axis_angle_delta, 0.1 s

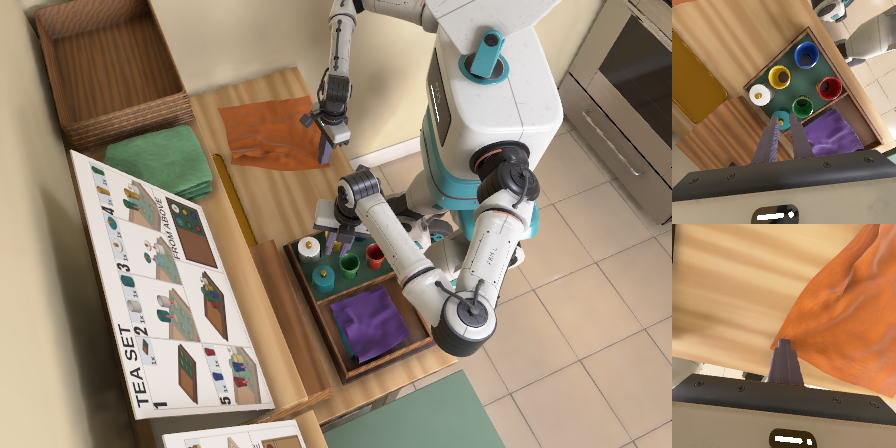R 382 -119 15, 13 6 -99, 42 -91 0, 0. L 374 239 160, 14 -3 -99, -97 17 -14, 20. Base. Camera 437 776 1230, -6 -49 -87, -100 7 3

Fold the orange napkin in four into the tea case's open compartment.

right position: -1.1 1.8 -0.3; rotation: 0.47 0.45 -0.76 0.7
left position: 0.0 0.0 0.0
base: 0.0 0.0 0.0
